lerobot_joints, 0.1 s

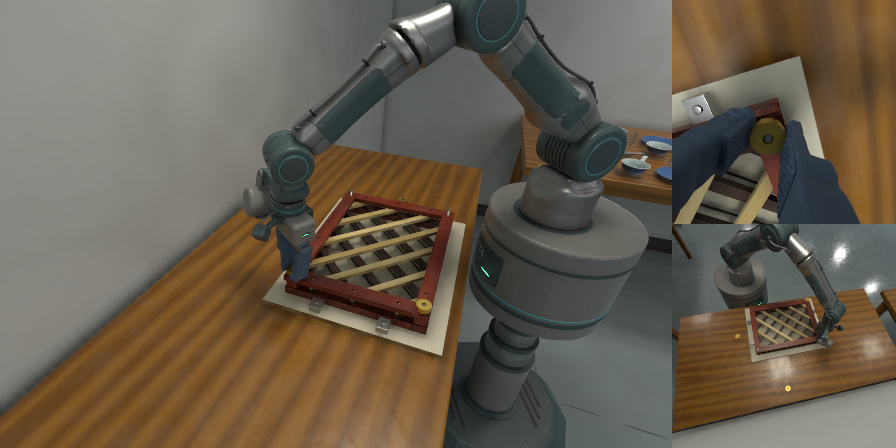R joints -15 46 84 -6 49 165, 656 147 72, 5 -7 -100, 56 -83 8, 26. Torso joints 202. Base. Camera 585 742 576, -3 -83 -56, -100 3 2
{"j1.pos": -14.9, "j2.pos": 45.9, "j3.pos": 83.9, "j4.pos": -6.2, "j5.pos": 48.7, "j6.pos": 165.0, "grip.pos": 29, "t1.pos": 202.1, "forward.pos": 0.0, "left.pos": 0.0, "turn_left.pos": 0.0}

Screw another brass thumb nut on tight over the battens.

{"j1.pos": -14.7, "j2.pos": 46.0, "j3.pos": 83.7, "j4.pos": -6.6, "j5.pos": 48.2, "j6.pos": 159.5, "grip.pos": 46, "t1.pos": 202.2, "forward.pos": -0.1, "left.pos": 0.1, "turn_left.pos": 0.0}
